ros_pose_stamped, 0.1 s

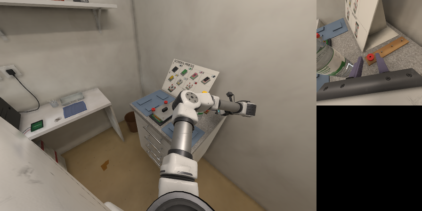R 920 -32 68, 50 65 -57, 79 -61 0, 37. Base. Camera 246 39 556, 68 36 -64, 46 -89 0
pose: {position: {x: 0.9199, y: -0.0315, z: 0.0684}, orientation: {x: -0.795, y: -0.392, z: -0.416, w: 0.203}}
gripper: {position: 0.0367}
base: {forward: 0.0000, left: 0.0000, turn_left: 0.000}

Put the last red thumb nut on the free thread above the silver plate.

pose: {position: {x: 0.9248, y: -0.0257, z: 0.0663}, orientation: {x: -0.792, y: -0.396, z: -0.416, w: 0.205}}
base: {forward: 0.0000, left: -0.0001, turn_left: 0.000}
